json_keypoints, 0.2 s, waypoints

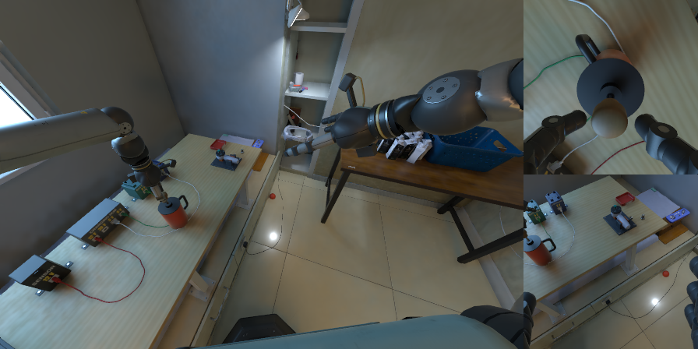R 480 -169 498, 64 44 -63, 57 -82 0, 126, tips 0 -75 145, 23 74 147, 0 74 147, -23 74 147. L 596 333 206, 1 0 -100, -90 -43 -1, 41, tips 0 30 145, 23 -103 129, 0 -29 147, -23 -103 129. Base. Camera 136 -9 741, 70 -7 -71, -10 -99 0
{"right": {"points": [402.7, -221.8, 573.7, 438.3, -108.7, 498.3, 521.3, -229.0, 498.7], "thumb": [0.0, -75.3, 145.1], "index": [23.0, 73.6, 146.7], "middle": [0.0, 73.6, 146.7], "ring": [-23.0, 73.6, 146.7]}, "left": {"points": [594.7, 332.6, 326.2, 568.3, 319.5, 206.0, 623.4, 345.6, 206.5], "thumb": [0.0, 30.2, 145.1], "index": [23.0, -102.6, 129.2], "middle": [0.0, -28.5, 146.9], "ring": [-23.0, -102.6, 129.1]}, "base": [0.0, 0.0, 0.000]}

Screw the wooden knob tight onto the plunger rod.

{"right": {"points": [402.6, -221.8, 573.6, 438.2, -108.8, 498.1, 521.2, -229.1, 498.7]}, "left": {"points": [596.0, 332.5, 325.4, 573.8, 321.5, 205.2, 620.2, 343.5, 205.6], "thumb": [0.0, 24.2, 145.1], "index": [23.0, -102.7, 129.5], "middle": [0.0, -22.5, 146.9], "ring": [-23.0, -101.9, 129.8]}, "base": [0.1, 0.0, 0.000]}
